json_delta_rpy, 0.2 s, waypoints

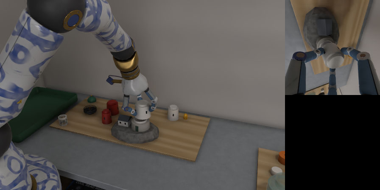R 511 -184 118, 32 -9 -94, 80 -50 32, 50, tips 0 -33 146, 29 17 146, -29 17 146. Base. Camera -252 -512 571, 83 35 -44, 38 -92 -2

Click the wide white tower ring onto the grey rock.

{"arm": {"position": {"x": -7.2, "y": 6.2, "z": -5.3}, "rotation": {"roll": -0.5, "pitch": -2.1, "yaw": 0.0}, "grip": 0.25, "thumb": {"thumb_x": 0.0, "thumb_y": 20.1, "thumb_z": -7.4}, "index": {"index_x": -25.6, "index_y": -15.0, "index_z": -12.1}, "middle": {"middle_x": 26.0, "middle_y": -15.1, "middle_z": -12.3}}, "base": {"forward": 0.5, "left": 0.5, "turn_left": 0.0}}
